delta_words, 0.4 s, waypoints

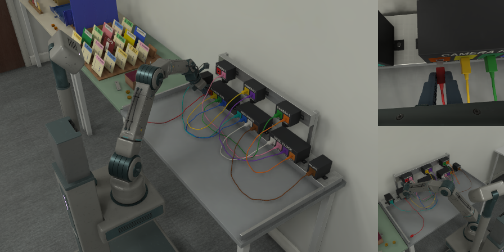R 61 1211 1834, 42 87 27, 55 -1 -83, 13. Base. Camera 1279, -1 62 79, 100 2 0

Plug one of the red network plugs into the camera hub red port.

R right 12 away 8 tipnear 1 tipright 1 close 12 B500500500
